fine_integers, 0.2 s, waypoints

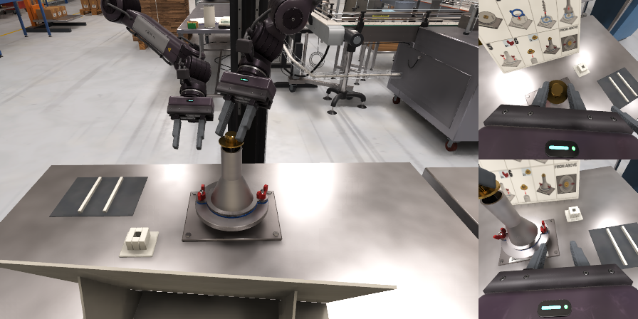R 447 -84 918, 76 6 -64, 8 -100 0, 47. L 533 41 1005, 66 -24 -71, -34 -94 0, 36. Base. Camera 1079 142 1296, -83 -13 -54, -15 99 0
44662,-8419,91753,-28129,-1099,-13124,4701,53339,4063,100496,27429,-4877,11376,3627,0,0,0

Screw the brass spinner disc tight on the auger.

44662,-8391,91779,-28138,-1107,-13129,4700,53413,4130,100736,28412,-5069,9409,3627,3,11,1
